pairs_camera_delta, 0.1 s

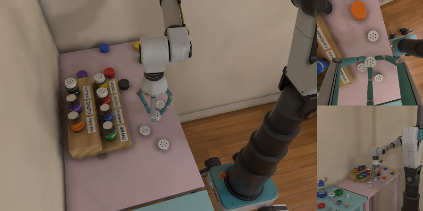R -13 33 920, 0 62 79, 82 45 -36, 32, tips 0 -22 198, 20 11 199, -20 12 199. Base. Camera 796, 0 -62 -79

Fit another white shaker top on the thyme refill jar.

position x=-56 y=-1 z=-45 rotation rx=-0.5 ry=+0.3 rz=-0.2 grip=-15 thumb thumb_x=+0 thumb_y=+22 thumb_z=-7 index index_x=-30 index_y=-18 index_z=-13 middle middle_x=+30 middle_y=-17 middle_z=-13 | base forward=+0 left=+0 turn_left=+0.0
